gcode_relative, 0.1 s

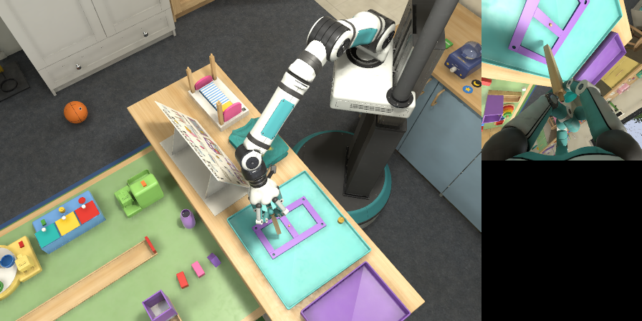R 308 630 215, -37 34 -86, -32 82 46, 39, tips 0 28 100, 12 -2 147, 16 22 108, -16 22 108, -12 -4 147. Base. Camera 279 1146 1518, 11 -47 -87, -98 -18 -3

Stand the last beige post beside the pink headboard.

G91 G1 X3.7 Y-22.8 Z1.6 A-1.7 B0.5 C-2.0 S38.6
